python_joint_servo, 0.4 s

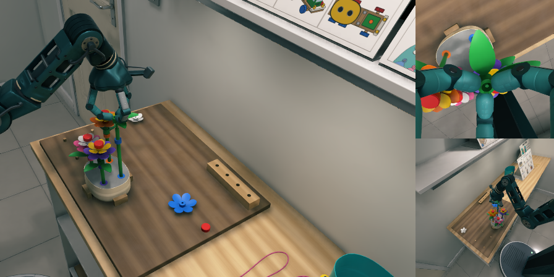R joints 16 10 124 22 -104 140, 427 -83 1064, -2 -16 -99, -84 -54 11, 13, tips 0 -14 137, 14 8 134, -12 7 136. Torso joints 840. Base. Camera 119 -850 1634, 49 62 -61, 82 -58 7
arm.servo_j([0.279, 0.169, 2.162, 0.377, -1.822, 2.435])
arm.gripper.move(0.013)
arm.move_thumb(0.000, -0.014, 0.137)
arm.move_index(0.014, 0.008, 0.134)
arm.move_middle(-0.012, 0.007, 0.136)
torso.move(0.840)
base.move(0.000, 0.000, 0.000)

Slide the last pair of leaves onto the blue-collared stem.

arm.servo_j([0.279, 0.139, 2.134, 0.373, -1.764, 2.412])
arm.gripper.move(0.000)
arm.move_thumb(0.000, -0.010, 0.135)
arm.move_index(0.008, 0.003, 0.129)
arm.move_middle(-0.006, 0.004, 0.131)
